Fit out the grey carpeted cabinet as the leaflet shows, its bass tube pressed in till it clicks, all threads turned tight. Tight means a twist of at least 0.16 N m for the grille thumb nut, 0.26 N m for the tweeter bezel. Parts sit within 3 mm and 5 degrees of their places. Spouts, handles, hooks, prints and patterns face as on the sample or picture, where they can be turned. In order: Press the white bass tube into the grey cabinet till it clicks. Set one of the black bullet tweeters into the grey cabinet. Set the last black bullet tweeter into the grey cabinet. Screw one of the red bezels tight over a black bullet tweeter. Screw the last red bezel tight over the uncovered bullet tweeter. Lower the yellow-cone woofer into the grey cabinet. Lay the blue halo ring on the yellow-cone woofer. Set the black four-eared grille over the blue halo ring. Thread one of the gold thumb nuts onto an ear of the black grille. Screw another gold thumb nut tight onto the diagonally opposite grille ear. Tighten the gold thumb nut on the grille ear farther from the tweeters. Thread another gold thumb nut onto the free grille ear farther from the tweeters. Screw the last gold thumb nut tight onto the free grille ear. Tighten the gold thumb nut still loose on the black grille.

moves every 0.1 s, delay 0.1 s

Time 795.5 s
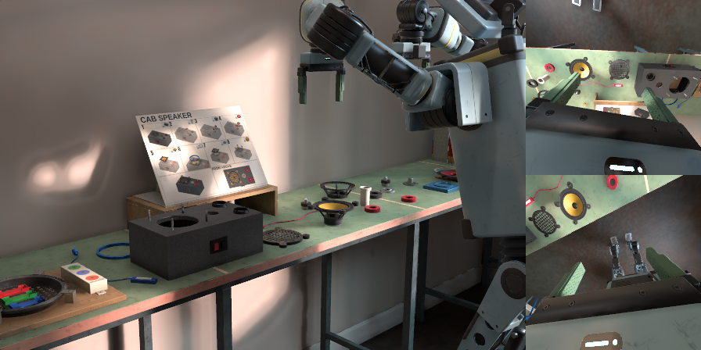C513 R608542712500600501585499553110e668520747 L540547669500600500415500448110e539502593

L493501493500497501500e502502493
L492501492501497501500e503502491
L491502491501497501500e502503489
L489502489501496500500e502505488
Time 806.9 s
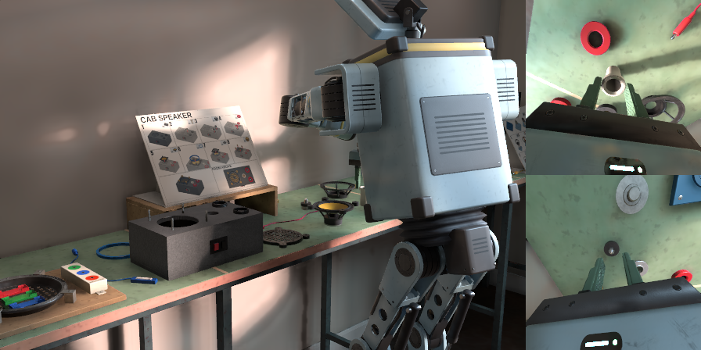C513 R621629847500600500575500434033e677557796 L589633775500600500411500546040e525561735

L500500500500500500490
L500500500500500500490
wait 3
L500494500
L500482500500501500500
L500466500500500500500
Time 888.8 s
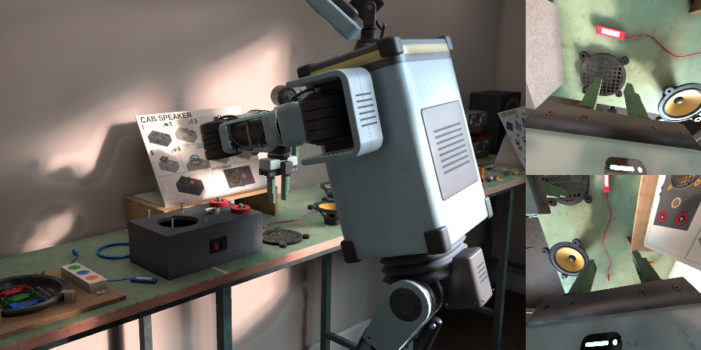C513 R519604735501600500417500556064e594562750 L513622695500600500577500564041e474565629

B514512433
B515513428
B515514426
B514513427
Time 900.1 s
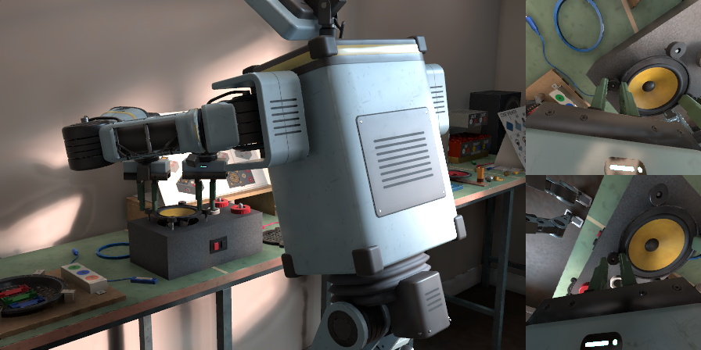C513 R463613635500600500400500503021e523559685 L426613636500600500600500495021e412557560

R500505500 L501505500
R500504500 L501504500
R499504500 L500504500
R499505500 L500505500
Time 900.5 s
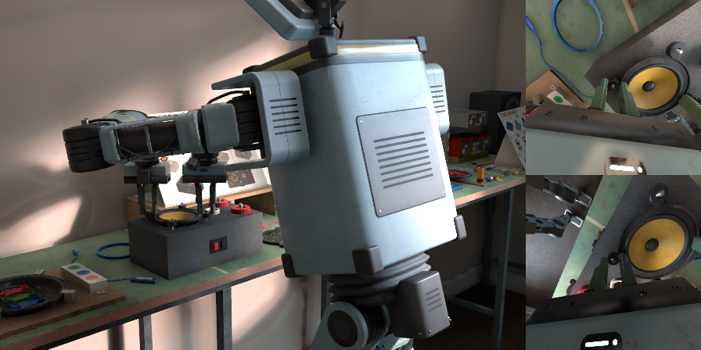C513 R463616635500600500400500503021e523560685 L426615636500600500600500495021e413558560

R500505500 L501505500
R500504500 L501504500
R500503500 L501503500
R500502500 L501502500
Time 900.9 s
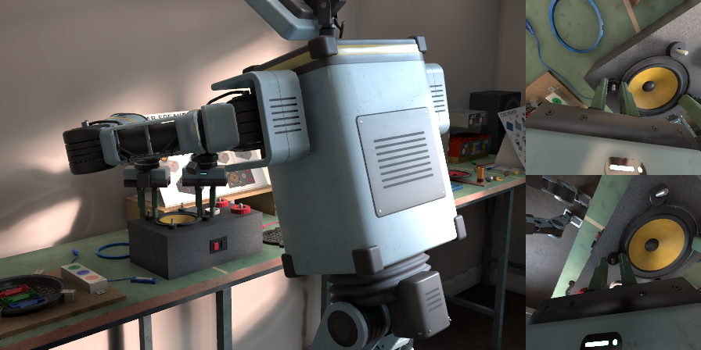C513 R463618635500600500400500503021e523561685 L426618636500600500600500495021e413559560

R500502500 L501502500
hold
R500502500
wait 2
R500501500501500500518 L500501500500500500517
R500500500
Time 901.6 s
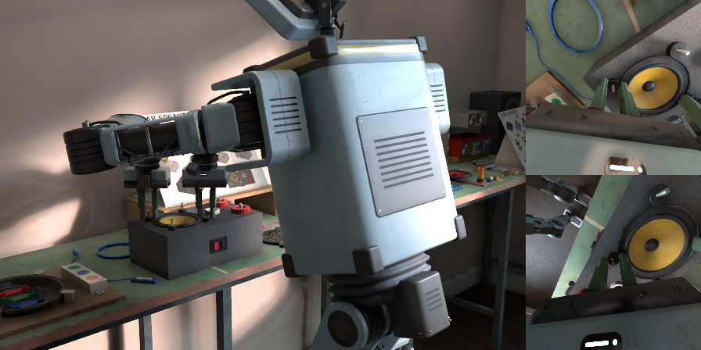C513 R463618635499600500400499503024e522561684 L426618636500600500600500495022e413559560

hold
R500497501 L500497501
R500489500 L500487500
R500479500500498500500 L497476500500498500500
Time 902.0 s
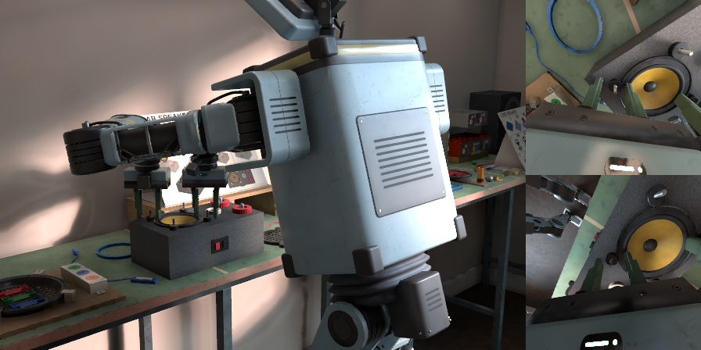C513 R463617635500600501400500503039e523561685 L427617636500600500600500495038e413559560

R500476499500487500500 L486466503500489500500
R501480500500475500500 L472465506500477500500e498481503
R500489500500464500500 L455476510500465500500
R499495500500458501500 L444494512500458500500
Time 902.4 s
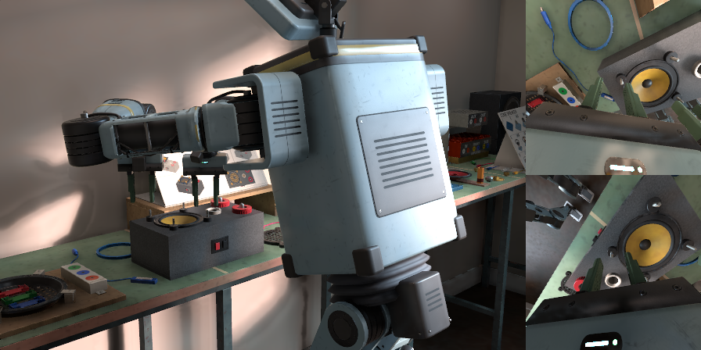C513 R463608635500600501403500478039e522555685 L418604638500600500598500519038e412552562

R500499500500455500500 L445517511500458500500
R500499500500454500500 L452535509500460501500
R500499500500454500500 L467550506500465501500
R500498500500454500500 L481554504500472501500
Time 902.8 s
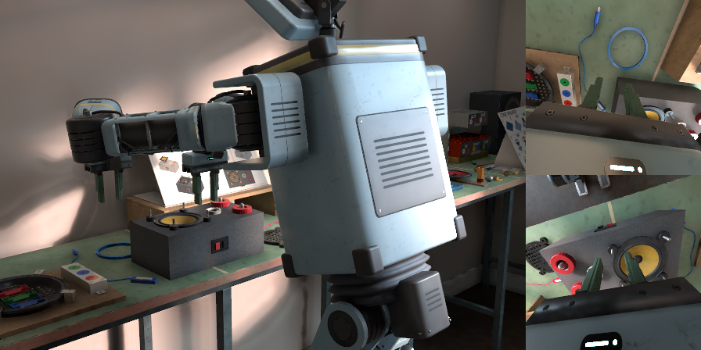C513 R463608635500600501437501422039e522553685 L397612642500600500570500571038e414557568

R500499500500454500500 L492547501500480501500
R500499500500454500500 L497533500500487501500
R500498500500455501500 L500517500501493501500
R500498500500458501500 L500506500
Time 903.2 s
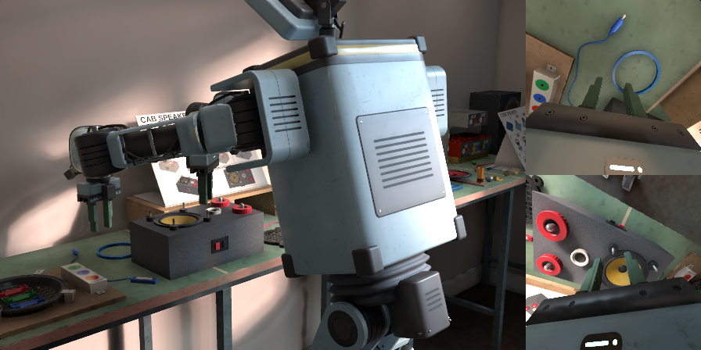C513 R463607635500600501500501400039e522552686 L393629643500600500548500588038e416564570

R500499500500473500500 L500501499500500500500
L500500500
hold
L500500500
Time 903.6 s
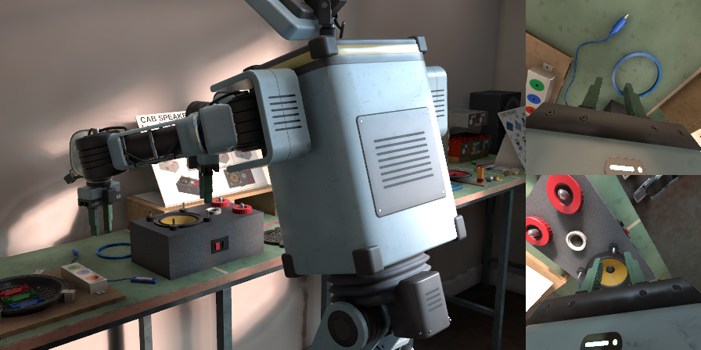C513 R463607635500600501532501405039e522551686 L393630643500600500548500588038e416564570

hold
hold
L502511500500500500492
L504522500
L504533500
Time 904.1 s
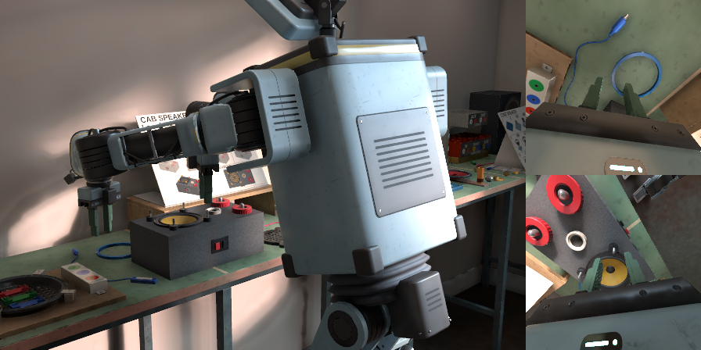C513 R463607635500600501531501405039e522551686 L394633643500600500548500588030e416566571

L502535501
L501529500
L500517500
L500508500
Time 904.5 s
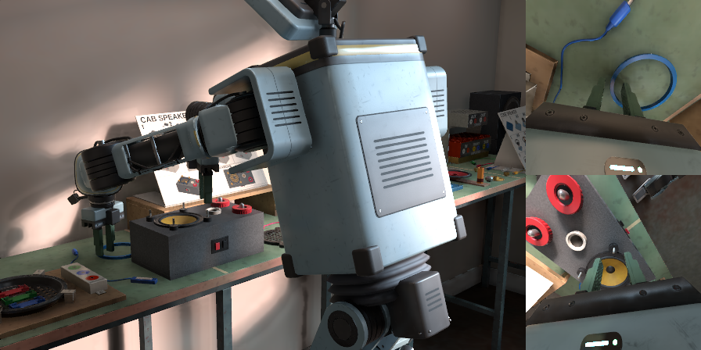C513 R463607635500600501531501405039e522551686 L394646643500600500548500588030e419571573

hold
hold
hold
R507497505500498500500 L500500500500500500470
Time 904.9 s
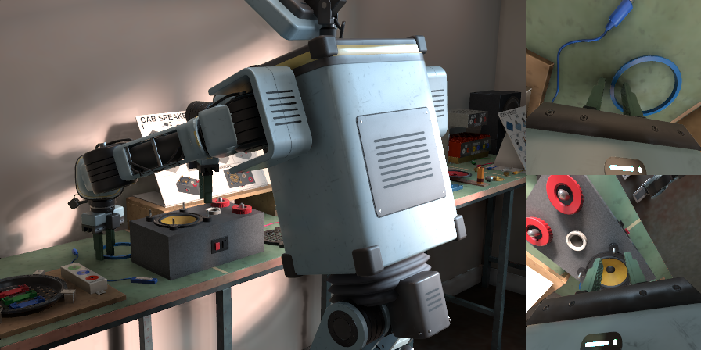C513 R463607635500600501531501405039e522551686 L395647643500600500548500588030e419572573

R515494511499496500500
R525494519499495500500
R533496525500494500500
R537498528500494500500
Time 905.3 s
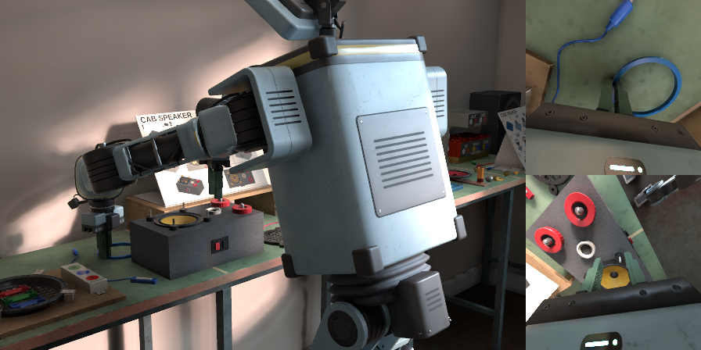C513 R473605642499600500538500408039e530550695 L395647643500600500548500588006e419572573

R536499526500495500500 L500498500
R528500520500497499500 L500488500500501500500
R519500514500498499500 L499474501500502500500
R510500507 L495458503
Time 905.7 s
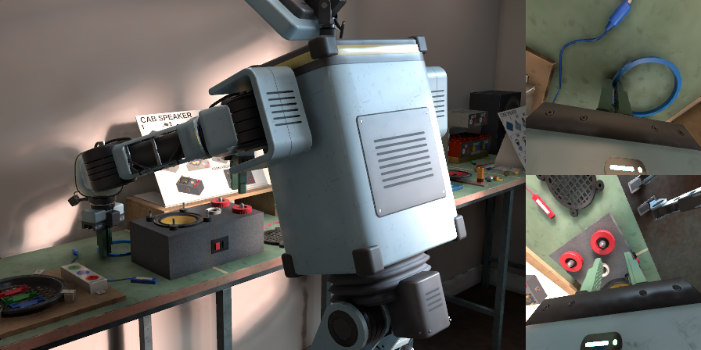C513 R485604651500600500543500410039e542550704 L395642643500600500549500587006e418570572

L490446505500499500500
L490439508500498500500
L494437509
L512441506499505500500e495471501
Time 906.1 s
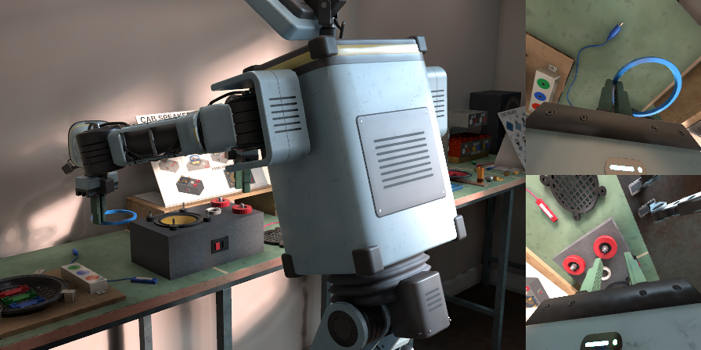C513 R486604652500600500543500410039e543550705 L391617646500600500548500588006e415559573

L532448502499513499500
L548464492500519499500
L556478482500523500500
L558494472500523500500
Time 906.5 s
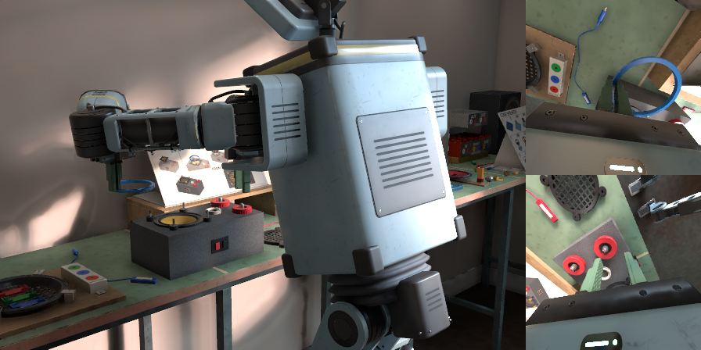C513 R486604652500600500543500410039e543551705 L409600643499600500568500573006e413551566

L557505467500522499500
L550517467499519498500
L542524471499516499500
L525528483500510499500
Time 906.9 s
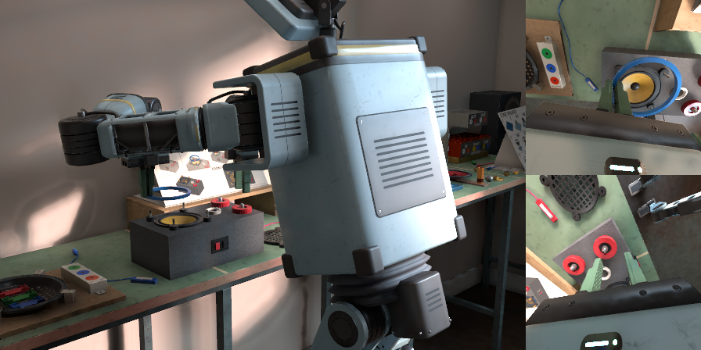C513 R486604652500600500543500410039e543551705 L430605630499600500586501551006e412555555

L509527494
L501517499
L500506500
hold
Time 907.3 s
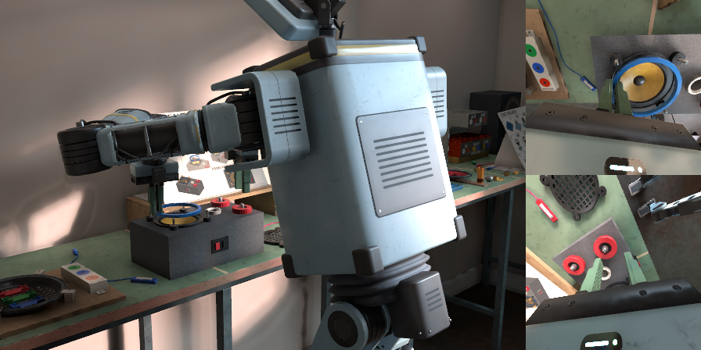C513 R486604652500600500543500410039e543551705 L433613628500600500588500548006e412558554

hold
hold
hold
L501505500
L502509500500499500500
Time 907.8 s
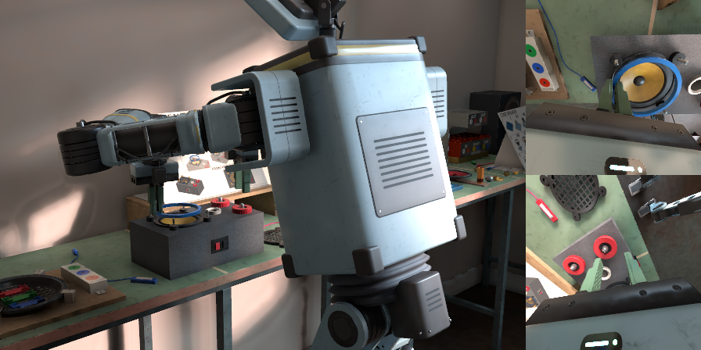C513 R486604652500600500543500410039e543551705 L433613628500600500588500548006e412559554

L502511501e501501502
L501510501
L500509500
L500509499
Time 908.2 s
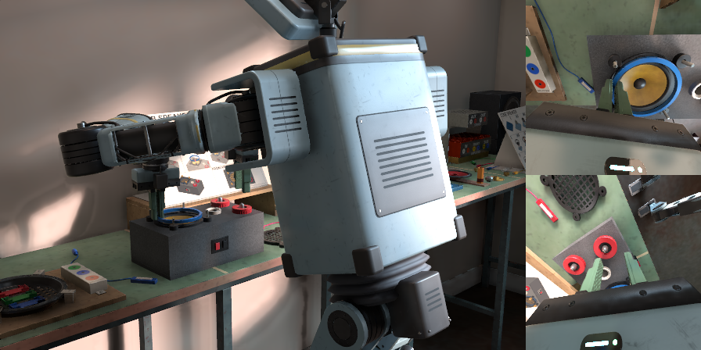C513 R486604652500600500543500410039e543550705 L433617629500600500587500549006e412560554

hold
hold
L500503500499500500500
hold
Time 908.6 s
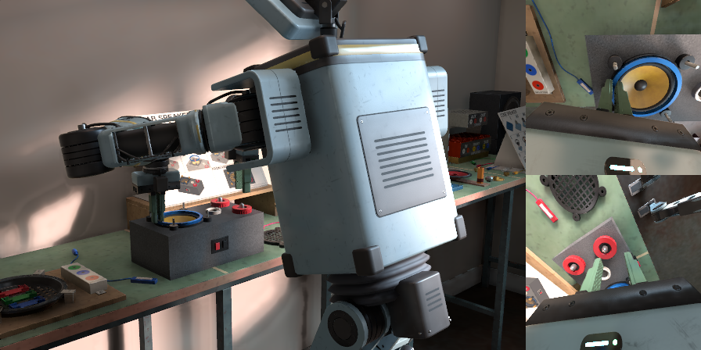C513 R486604652500600500543500410039e543550705 L433618628500600500587500549006e412560555

hold
R503501512500503500500 L500501499500500500534
R508502526500507500500 L500500499
R517504542500512500500
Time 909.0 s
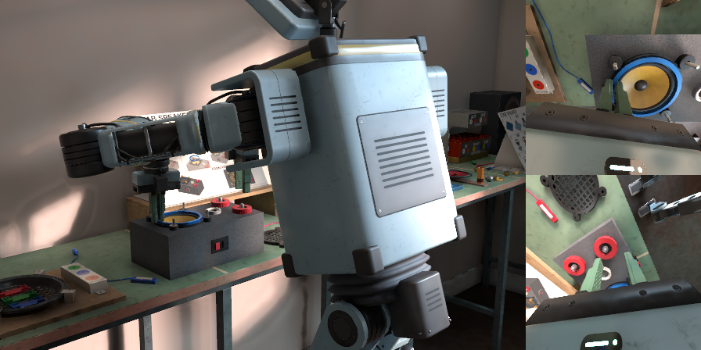C513 R487605655500600500540500409039e547551707 L433618628500600500587500549013e412560555

R526508551500514500500 L500498500
R535515551500514500500 L500491500
R542521546500513500500 L500484501500501500500
R549527536500511500500 L500478501500504500500
